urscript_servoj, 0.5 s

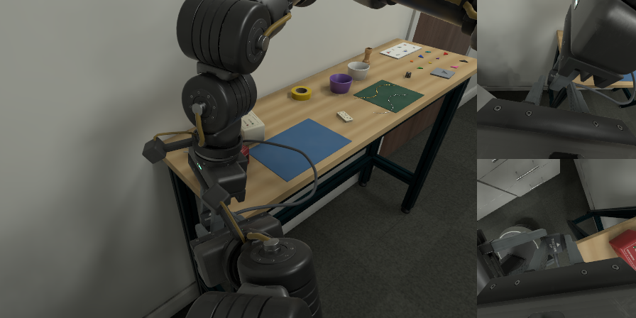R joints 105 50 -112 116 -68 0 -57, 494 -315 96, 13 10 -99, 54 -84 -1, 33. L joints 71 -11 -94 88 -24 -45 -86, 481 -293 99, 46 -73 -51, -84 -54 0, 43. Torso joints 685. Camera 392 20 496, 12 -76 -63, -99 -12 -4
servoj([1.8375, 0.8720, -1.9544, 2.0254, -1.1934, -0.0004, -0.9999]) # right
rq_move(178) # right
servoj([1.2441, -0.1871, -1.6421, 1.5358, -0.4176, -0.7802, -1.5063]) # left
rq_move(156) # left
set_torso([0.685])

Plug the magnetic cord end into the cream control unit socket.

servoj([1.8370, 0.8726, -1.9549, 2.0240, -1.1932, 0.0002, -1.0019]) # right
rq_move(146) # right
rq_move(210) # left
